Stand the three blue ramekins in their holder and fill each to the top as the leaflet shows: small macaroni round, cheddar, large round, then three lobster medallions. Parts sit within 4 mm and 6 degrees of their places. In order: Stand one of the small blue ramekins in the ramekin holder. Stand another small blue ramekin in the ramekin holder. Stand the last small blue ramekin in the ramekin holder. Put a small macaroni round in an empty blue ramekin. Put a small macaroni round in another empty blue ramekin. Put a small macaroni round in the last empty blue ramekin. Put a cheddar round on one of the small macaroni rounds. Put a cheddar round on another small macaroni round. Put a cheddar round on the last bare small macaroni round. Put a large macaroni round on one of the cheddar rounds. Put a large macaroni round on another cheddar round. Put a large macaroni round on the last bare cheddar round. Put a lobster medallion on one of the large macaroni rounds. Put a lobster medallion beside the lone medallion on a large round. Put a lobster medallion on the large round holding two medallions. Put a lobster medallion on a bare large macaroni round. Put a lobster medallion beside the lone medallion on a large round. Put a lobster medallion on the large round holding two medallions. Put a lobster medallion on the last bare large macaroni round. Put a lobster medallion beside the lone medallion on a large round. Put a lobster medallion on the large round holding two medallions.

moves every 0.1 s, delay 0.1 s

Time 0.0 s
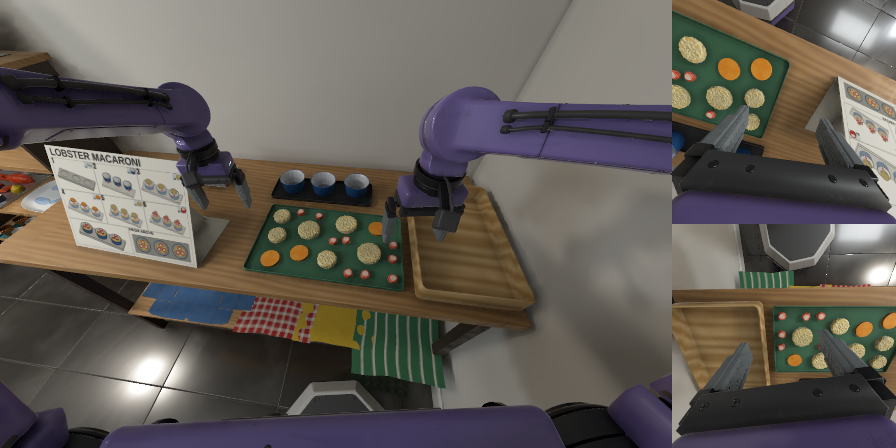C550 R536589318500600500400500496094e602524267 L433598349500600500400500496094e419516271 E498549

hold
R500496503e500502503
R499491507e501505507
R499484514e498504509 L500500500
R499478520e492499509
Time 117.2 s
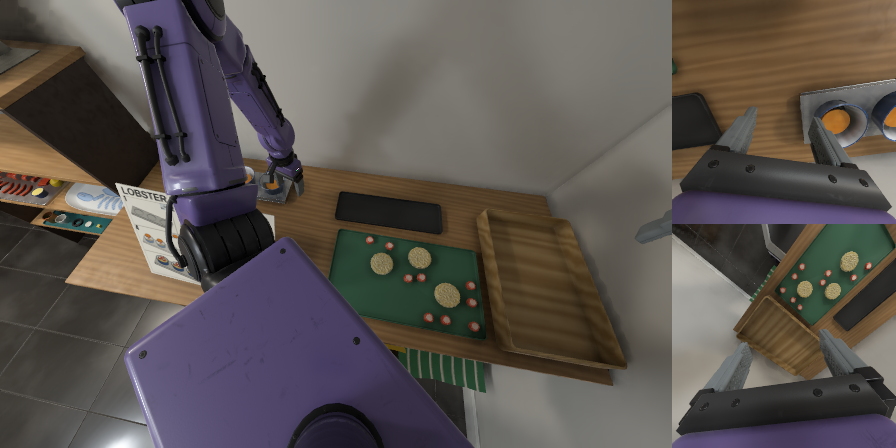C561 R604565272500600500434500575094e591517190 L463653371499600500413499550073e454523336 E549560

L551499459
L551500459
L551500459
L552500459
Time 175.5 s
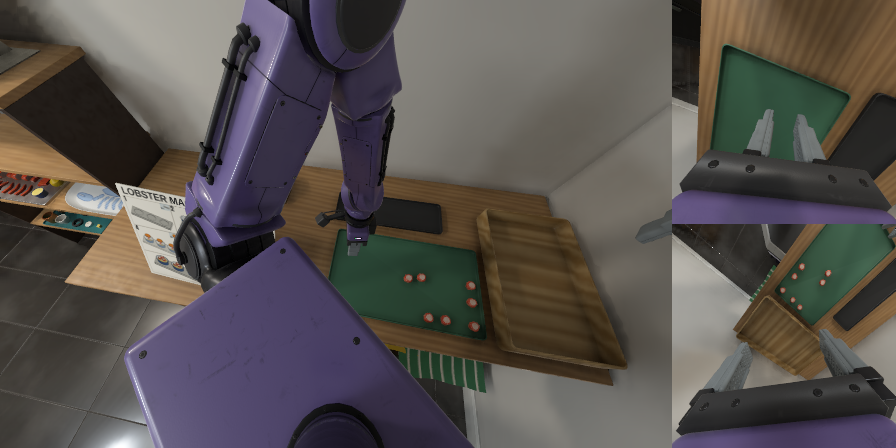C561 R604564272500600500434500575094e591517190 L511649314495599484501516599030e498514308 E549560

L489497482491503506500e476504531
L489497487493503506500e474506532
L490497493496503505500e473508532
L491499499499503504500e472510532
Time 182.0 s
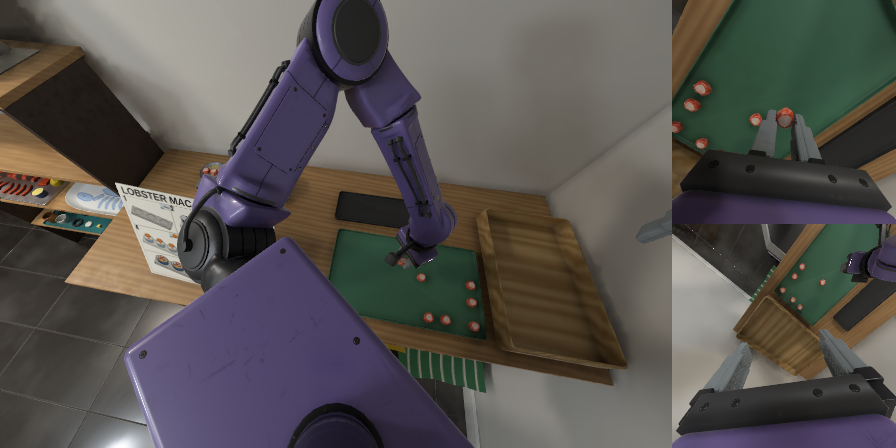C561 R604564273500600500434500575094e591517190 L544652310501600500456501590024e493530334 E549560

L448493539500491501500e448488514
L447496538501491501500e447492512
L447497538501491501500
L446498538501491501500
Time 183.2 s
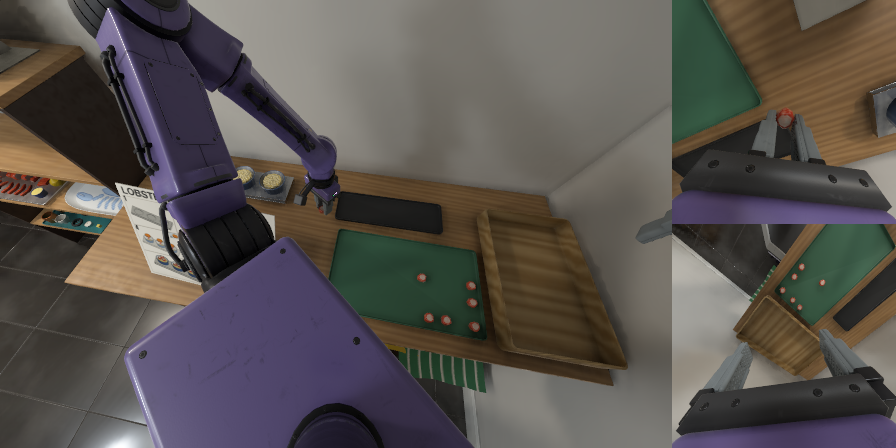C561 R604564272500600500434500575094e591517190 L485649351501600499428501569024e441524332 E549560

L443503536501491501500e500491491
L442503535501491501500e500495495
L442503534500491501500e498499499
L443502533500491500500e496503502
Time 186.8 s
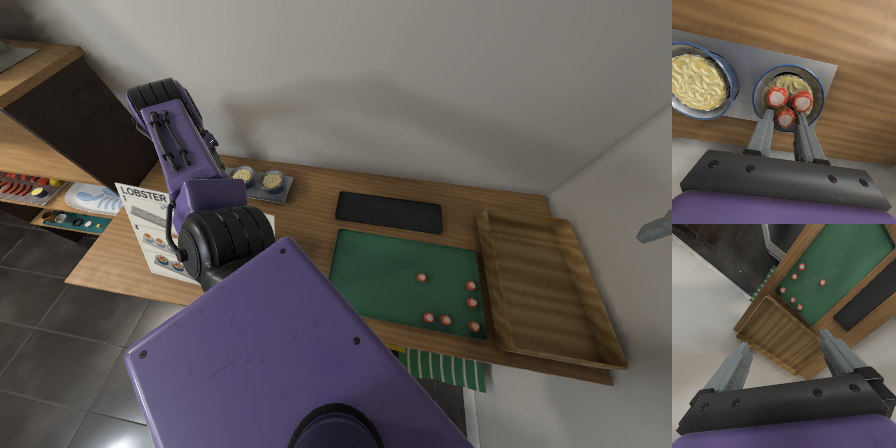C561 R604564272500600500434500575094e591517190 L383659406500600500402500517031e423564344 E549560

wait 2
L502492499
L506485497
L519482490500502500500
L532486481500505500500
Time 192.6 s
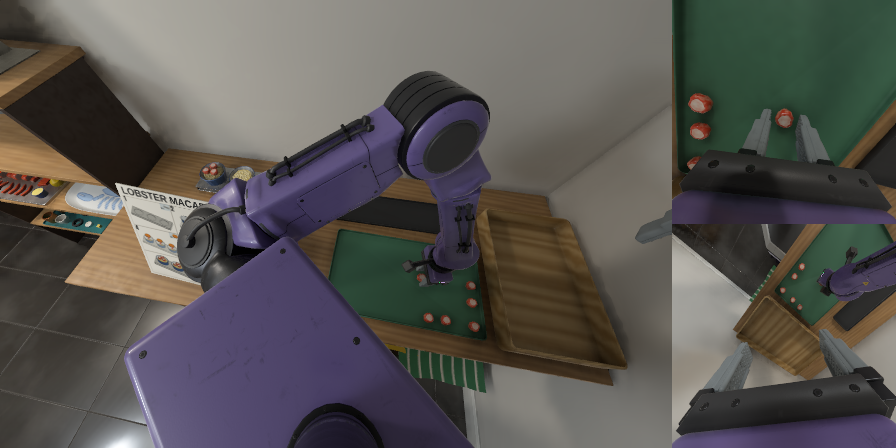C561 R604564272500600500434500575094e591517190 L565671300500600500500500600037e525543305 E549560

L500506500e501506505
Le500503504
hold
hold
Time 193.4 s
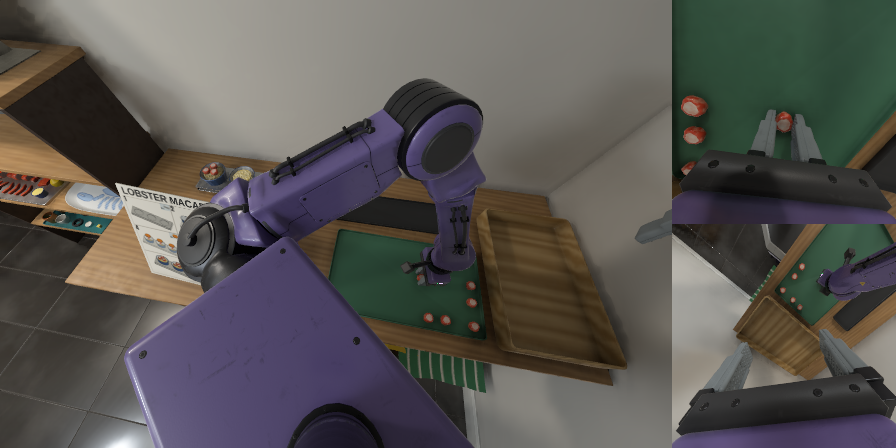C561 R604565272500600500434500575094e591517190 L565674300500600500500500600024e525545307 E549560

L500500500
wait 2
L500491500e495494505
L499480500e490487509
L497466502e483476511
L491458506e477468510
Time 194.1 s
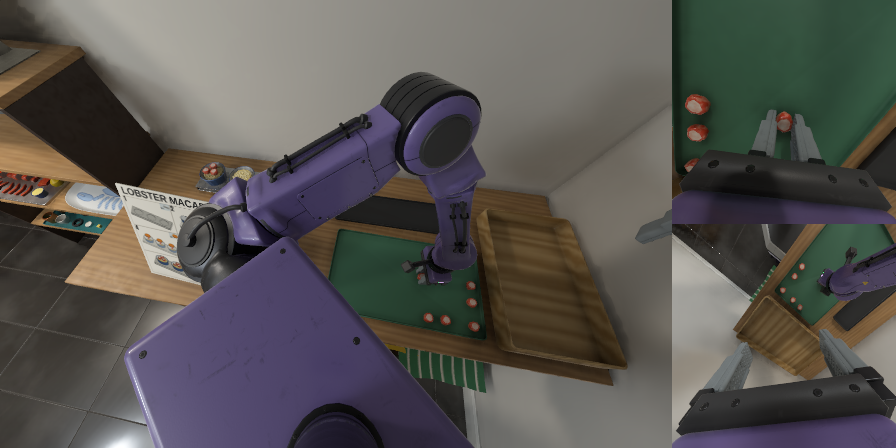C561 R604564272500600500434500575094e590517190 L565671300500600500500500600023e523543308 E549560

L478458513e471464512
L465463520
L454473527
L449483531
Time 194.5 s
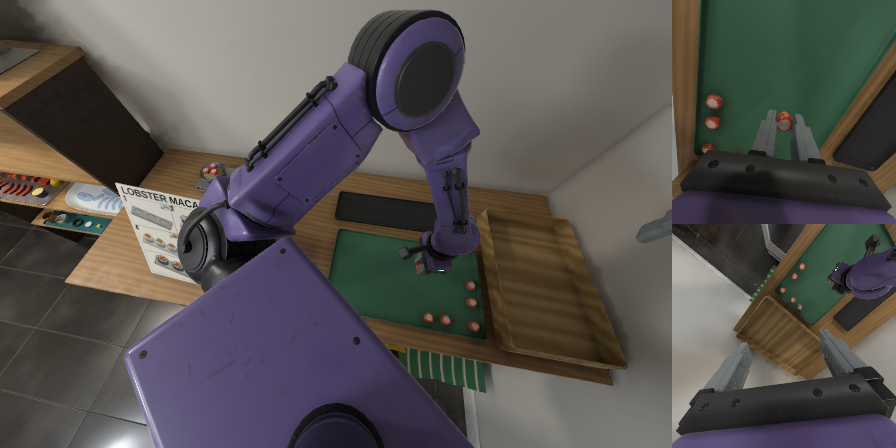C561 R604564273500600500434500575094e591517190 L558656305501600500500500600023e513530312 E549560

L445492533
L445497533
L445499533
L445500532
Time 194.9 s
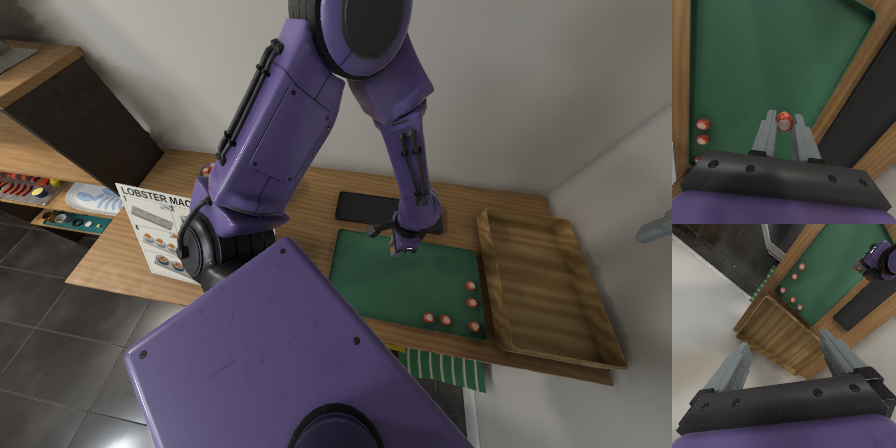C561 R604564272500600500434500575094e591517190 L539651316501600500500500600023e500522318 E549560

L444500533
L444500533
L445500534
L445500533
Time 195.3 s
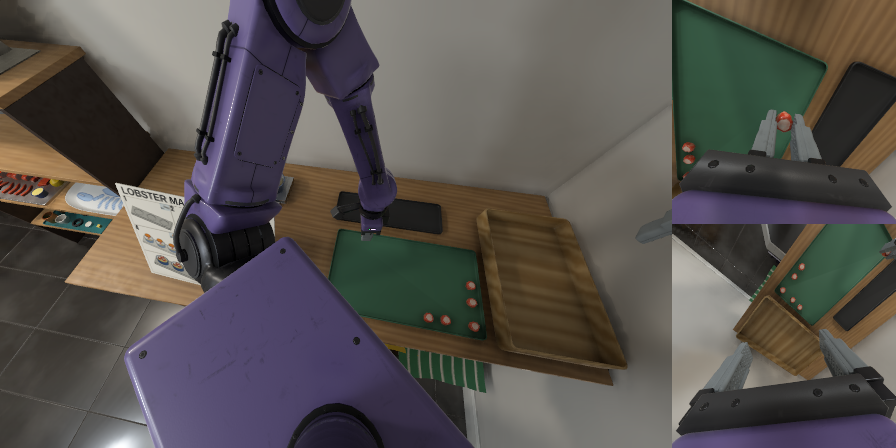C561 R604564272500600500434500575094e591517190 L516651330501600499500501600023e483518326 E549560

L444500533
L444500533
L444501534
L444501534
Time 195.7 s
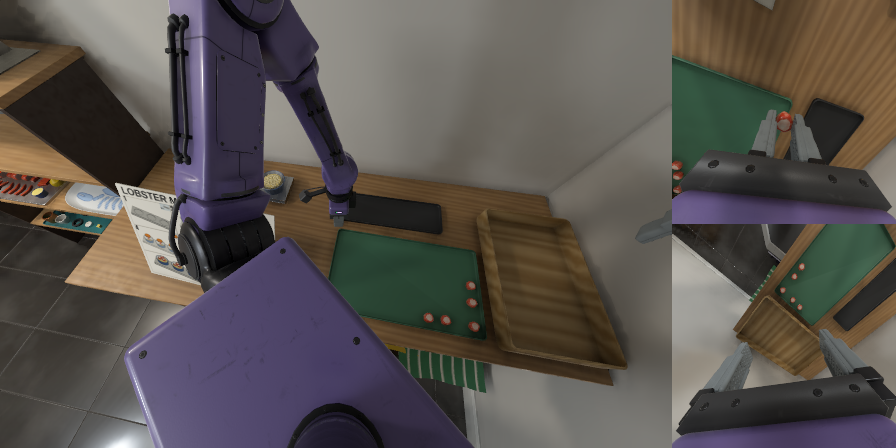C561 R604564272500600500434500575094e591517190 L499651341501600499500501600023e470518330 E549560

L444500534e446507503
L445500533e451507499
L444500533e463505496
L444500533e474504496
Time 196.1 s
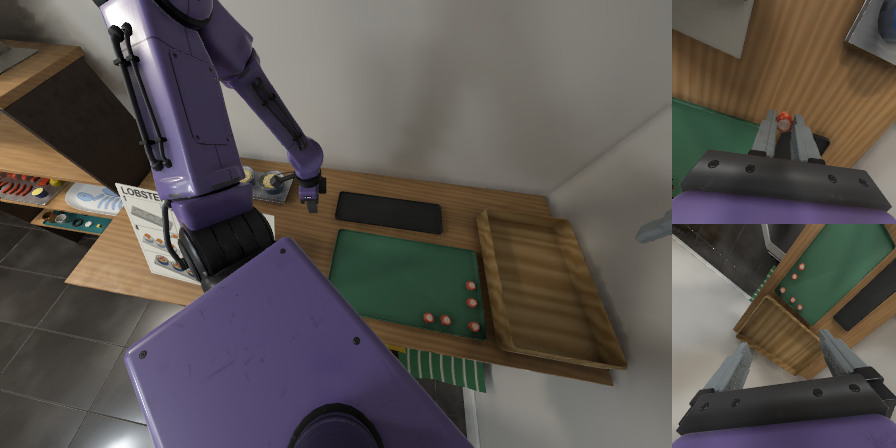C561 R604564272500600500434500575094e591517190 L476651354501600499500501600023e446521331 E549560

L444500534e479504496
L444500533e483505498
L444500533e488506501
L444500533e491507503
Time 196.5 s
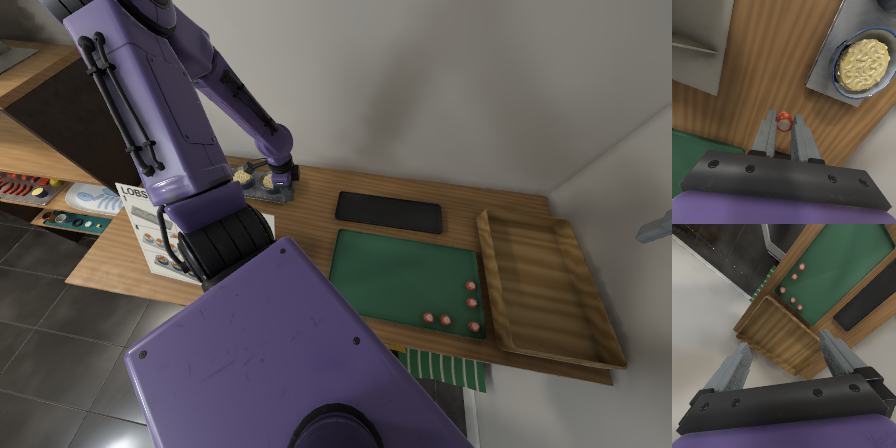C561 R604564272500600500434500575094e591517190 L458651365501600500500500600023e440522330 E549560

L445500534e492510506
L445500533e490513507
L445500533e489515509
L447502531e490518511
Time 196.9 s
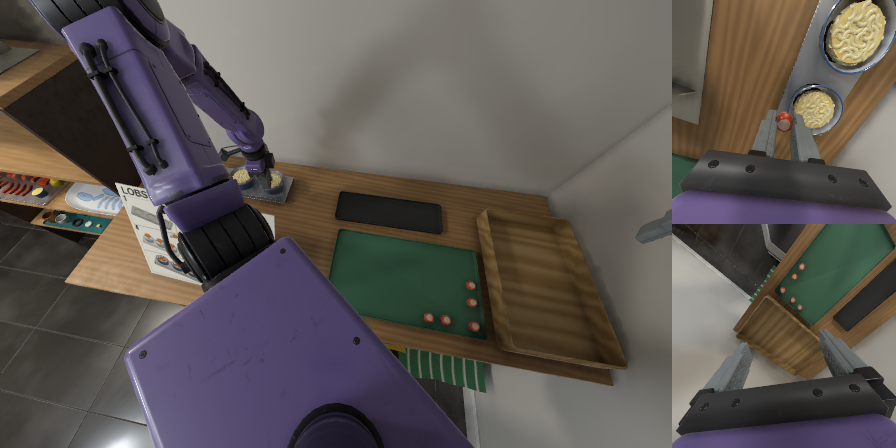C561 R604564272500600500434500575094e591517190 L435651379500600500500500600023e434527333 E549560

L452503528e494519512
L459505524e497519513
L470507518e500517512
L480508512e502514511
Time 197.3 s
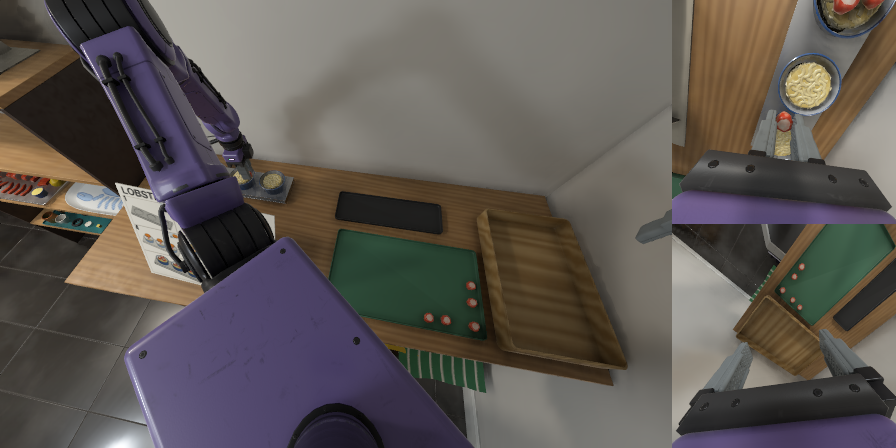C561 R604564272500600500434500575094e591517190 L418653389500600500500500600023e432534337 E549560

L490506506
hold
hold
L500499500
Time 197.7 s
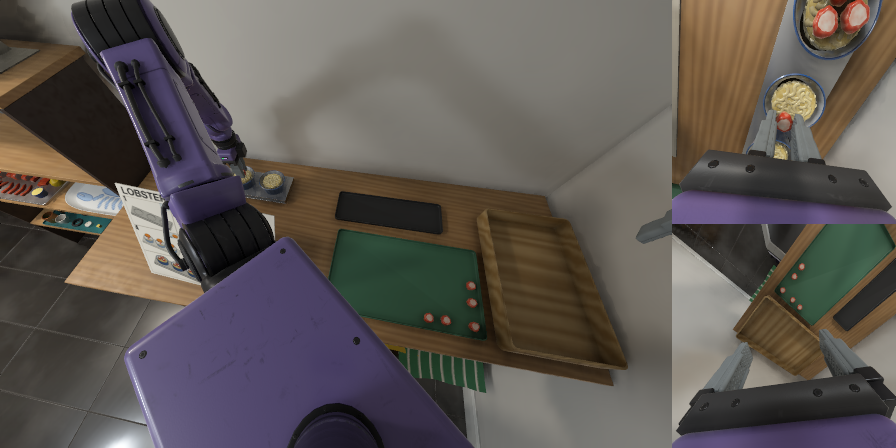C561 R604564272500600500434500575094e591517190 L414655391500600500500500600023e433536339 E549560

hold
hold
L500503500
L500506500e503504504
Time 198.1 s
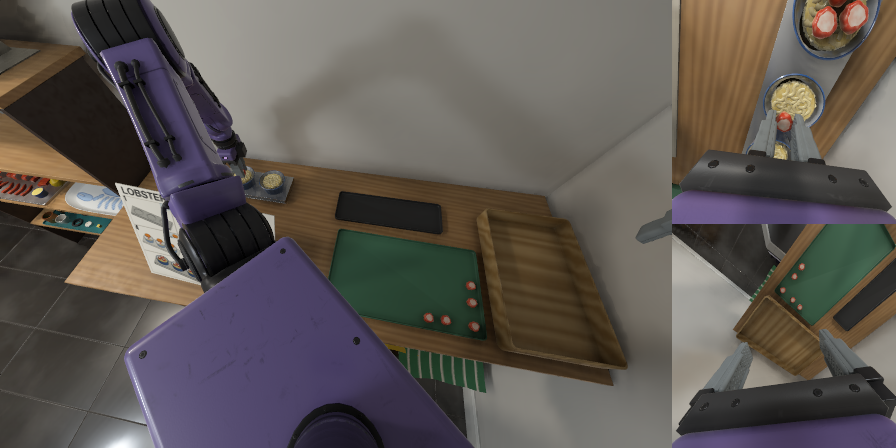C561 R604564272500600500434500575094e591517190 L414655391500600500500500600023e433537339 E549560

L500509500e504506506
L499509500e504507506
L499509500e503506505
L500508500e503506505
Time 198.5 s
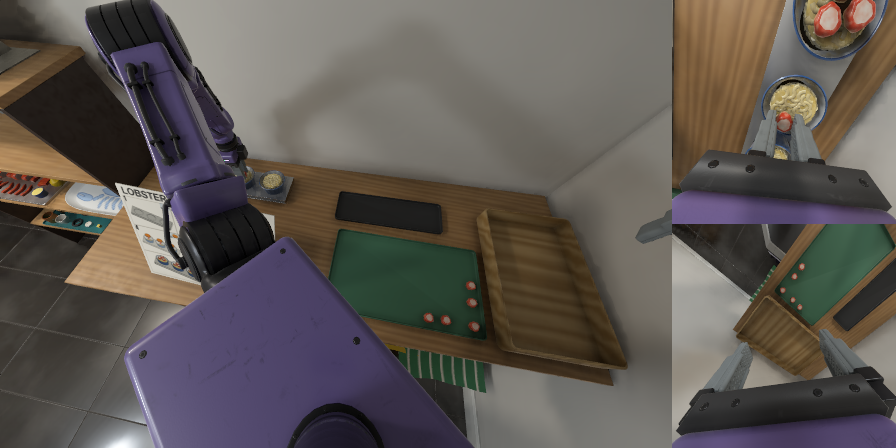C561 R604564272500600500434500575094e591517190 L414658391500600500500500600023e434538341 E549560

Le504503504
L500503500500500500510
L500501500500500500507
hold
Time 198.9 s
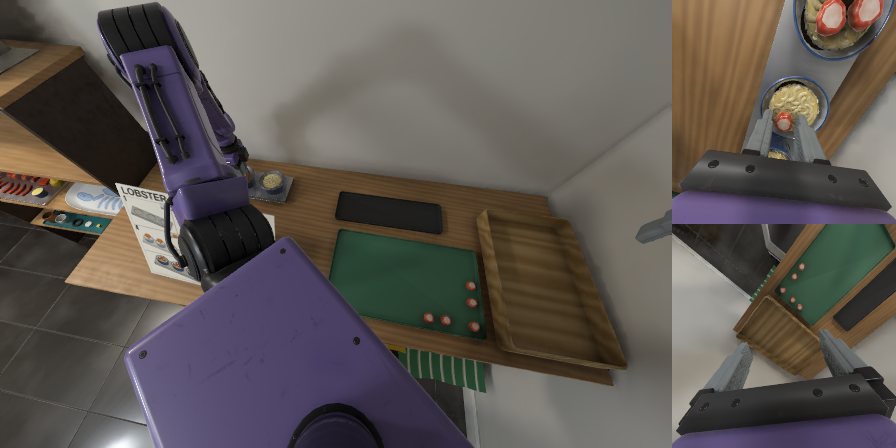C561 R604564272500600500434500575094e591517190 L414660391500600500500500600030e435540342 E549560

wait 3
L501491499
L505483497e512486497
L517481490500504500500e520478495
L531484481500509500500e523475493
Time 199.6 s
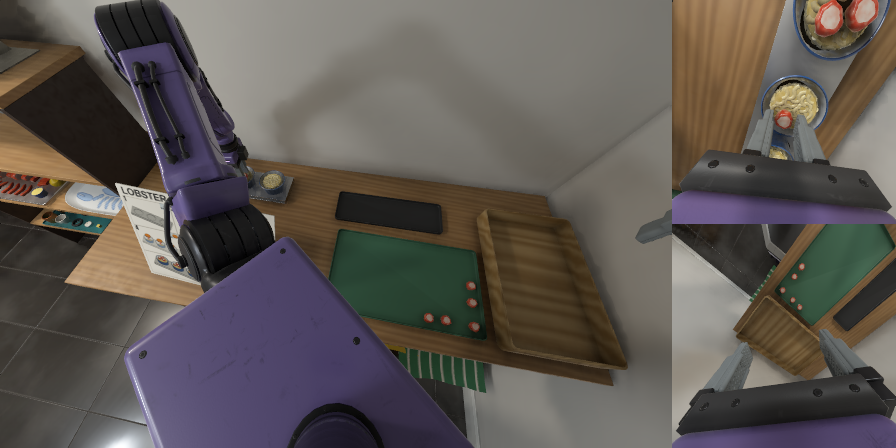C561 R604564272500600500434500575094e591517190 L415657391500600500500500600030e437538341 E549560

L544487474500515500500e522473489
L551490470500519500500e522473486
L554492468499521500500e523475486
L555493467499521499503e524478486
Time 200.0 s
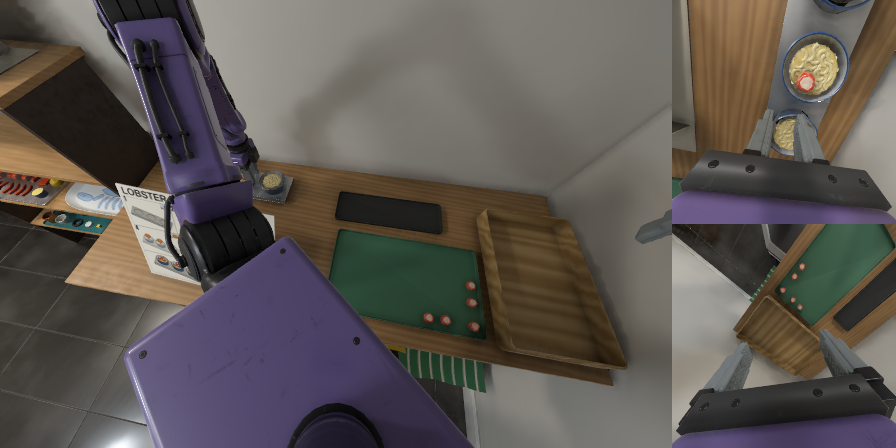C561 R604564272500600500434500575094e591517190 L431652381499600501520500598030e447526337 E549560

L555494467499522499500
L552495468499521499500
L535497478500514500500e507490491
L516499490e490496495
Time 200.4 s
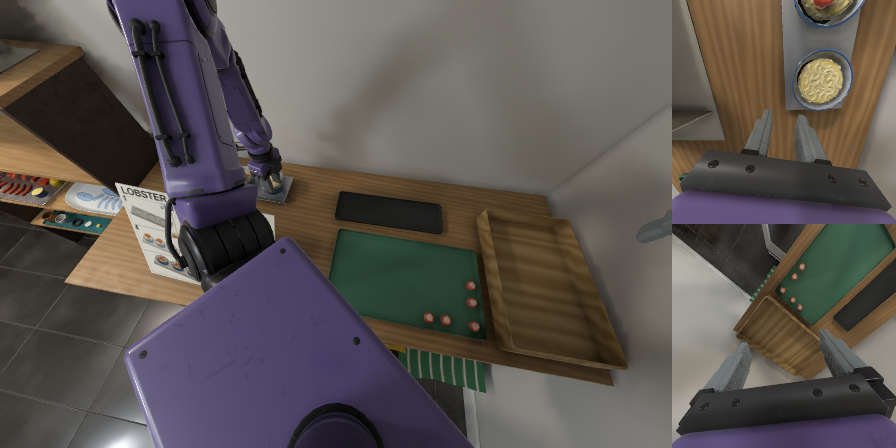C561 R604564272500600500434500575094e591517190 L449649371500600500543500590033e454520333 E549560

Le478501497
L499501500499500499500e475503497
Le474504497
L505499497500502500500e480503497
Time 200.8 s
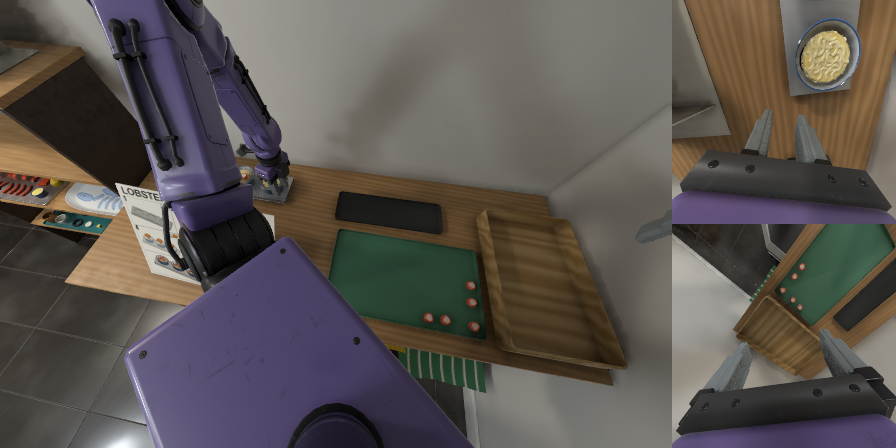C561 R604564272500600500434500575094e591517190 L453649368500600500548500588033e449519331 E549560

L522498486500509500500e500496496
L541497475500516500500e521491495
L551496467500520500500e533488495
L555496465500521500500e536488494
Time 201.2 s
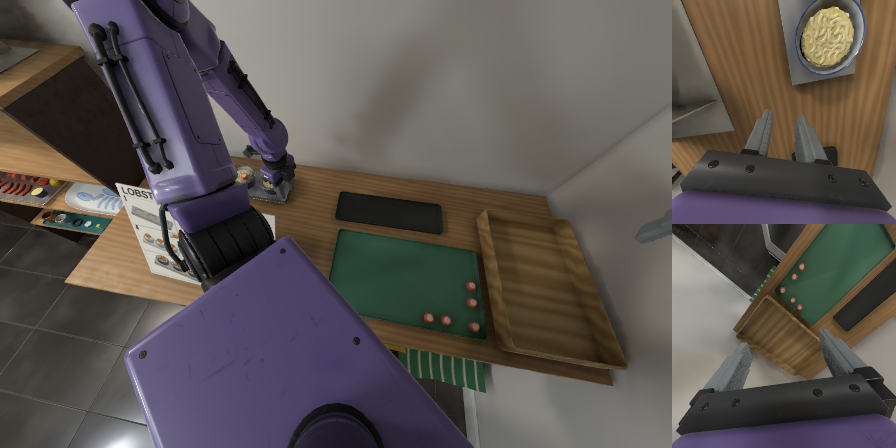C561 R604564272500600500434500575094e591517190 L463649362500600500559500581033e452517329 E549560

L554497464500522500500
L553498464500522500500
L553498463500522499500
L553498463499522499500
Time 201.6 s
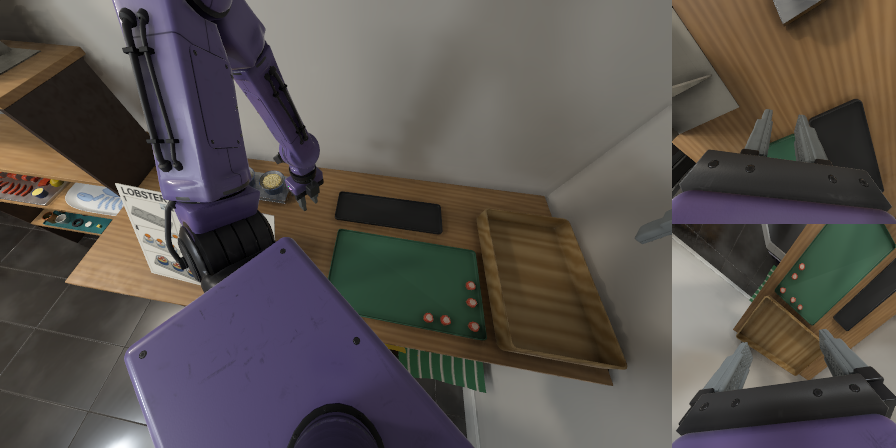C561 R604564272500600500434500575094e591517190 L482648349499600501579500562033e467514326 E549560

L553498462499522499500
L553499462499522499500
L553500461500522499500
L552500461500522499500
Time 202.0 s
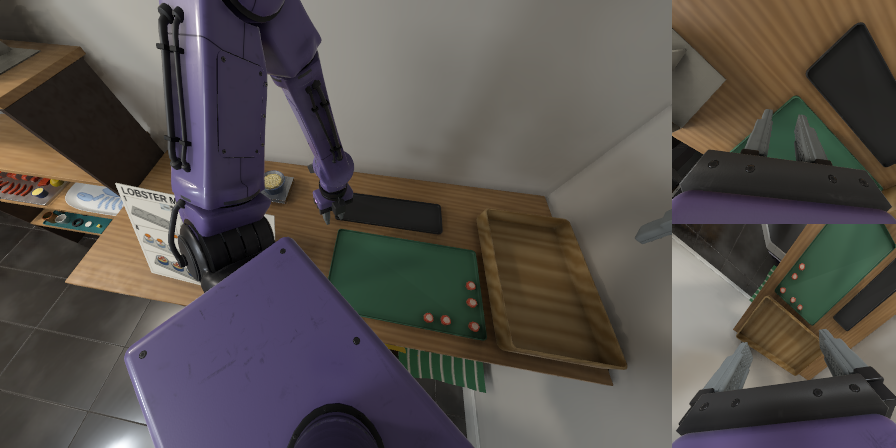C561 R604564272500600500434500575094e591517190 L499647337499600500592501540033e477513322 E549560

L551500460499521499500
L551500459499521499500
L550501458499522499500
L549502456499522500500
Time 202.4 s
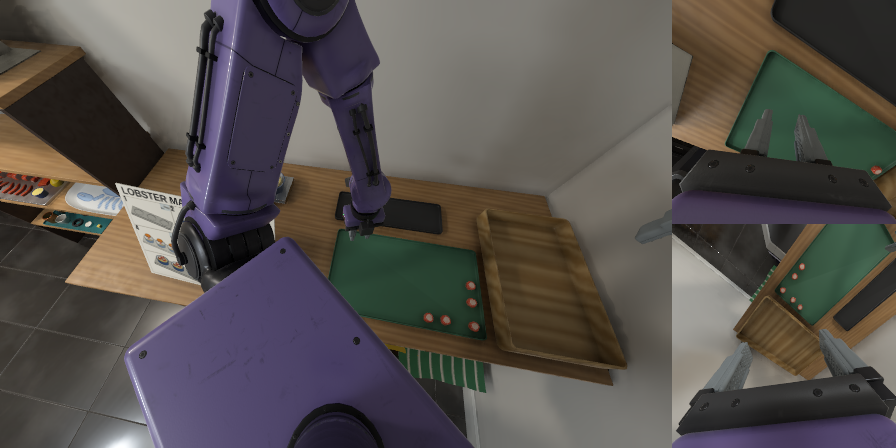C561 R604564272500600500434500575094e591517190 L518647322499600500599500514033e490514316 E549560

L548503455499522499500
L547504454499522499500
L545505453500522499500
L544506452500521499500
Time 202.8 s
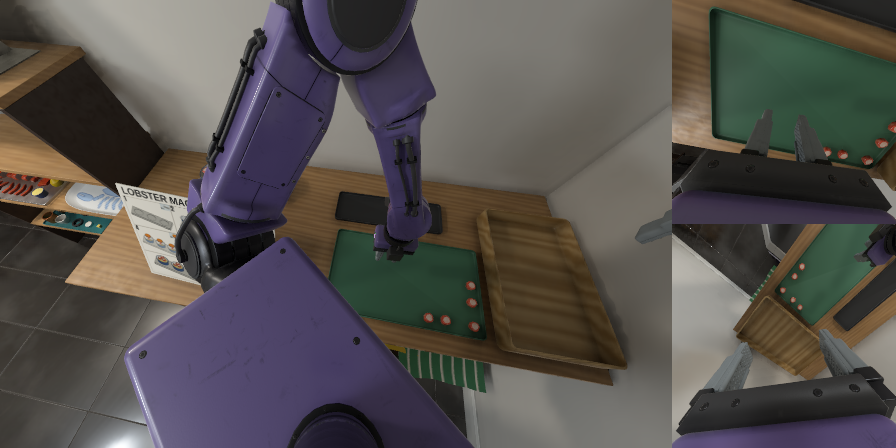C561 R604564272500600500434500575094e591517190 L538649304499600500598501481033e504519307 E549560

L543507451499521499500e529517478
L542510450499522499500e529521480
L540514451499522499500e529527486
L538520455499521499500e529534496
